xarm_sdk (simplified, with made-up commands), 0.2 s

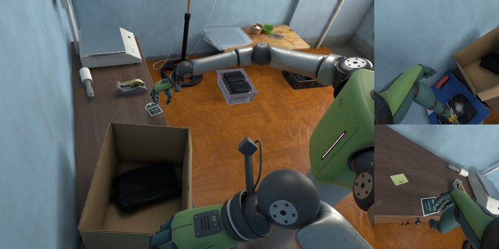R 732 -260 62, -4 -1 -100, 99 12 -4, 35, tips 15 22 124, 21 72 125, 4 72 125, -13 73 122, -28 75 109. L 453 451 442, 0 0 -100, -94 -34 0, 96, tips 15 12 123, 21 -106 124, 4 -106 125, -13 -107 122, -28 -104 102. Camera 462 607 925, 10 -66 -74, -96 -25 9
right.set_servo_cartesian([731.9, -259.9, 62.3, -177.5, 0.5, 96.8])
right.set_gripper_position(311)
right.move_thumb(15.1, 21.7, 124.1)
right.move_index(21.3, 71.9, 125.1)
right.move_middle(4.0, 71.9, 125.1)
right.move_ring(-12.7, 72.8, 121.9)
right.move_little(-27.7, 74.5, 109.1)
left.set_servo_cartesian([452.9, 451.4, 441.8, -180.0, 0.0, -70.1])
left.set_gripper_position(850)
left.move_thumb(15.0, 12.0, 123.1)
left.move_index(21.1, -105.6, 124.2)
left.move_middle(3.9, -106.2, 125.3)
left.move_ring(-12.6, -106.9, 121.5)
left.move_little(-28.1, -104.4, 102.2)

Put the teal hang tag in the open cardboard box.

right.set_servo_cartesian([740.0, -261.7, 63.6, -177.5, 0.5, 97.4])
right.move_thumb(15.2, 21.3, 124.2)
right.move_index(21.3, 72.1, 125.0)
right.move_middle(4.4, 72.1, 124.8)
right.move_ring(-12.8, 72.7, 122.0)
right.move_little(-27.6, 74.3, 109.1)
left.set_servo_cartesian([452.9, 451.5, 441.7, -180.0, 0.0, -70.1])
